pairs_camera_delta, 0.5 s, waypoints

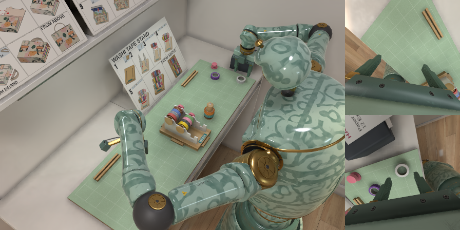R 347 -216 1537, 0 69 73, 79 44 -42, 60. L -122 167 1036, 0 69 73, -4 -72 69, 110. Base. Camera 1048, 0 -68 -73

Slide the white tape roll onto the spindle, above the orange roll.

R: position x=+4 y=+3 z=+10 rotation rx=+0.1 ry=+0.8 rz=+0.9 | L: position x=-1 y=+0 z=+0 | base forward=+0 left=+0 turn_left=+0.0
